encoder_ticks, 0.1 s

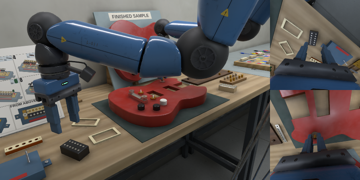R joints -14 21 77 0 -98 24, 550 -96 75, 0 0 -100, 17 99 0, 18. L joints 33 13 93 0 -106 -19, 446 450 103, 0 0 -100, -24 97 0, 48. Torso joints 805. Base. Camera 13 624 340, 67 -66 -35, -71 -70 -5
1886,2287,2920,2049,937,2322,18,2420,2199,3104,2048,840,1836,48,805,0,0,2048

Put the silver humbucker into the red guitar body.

1888,2281,2959,2049,905,2321,18,2420,2199,3104,2048,840,1836,48,805,0,0,2048
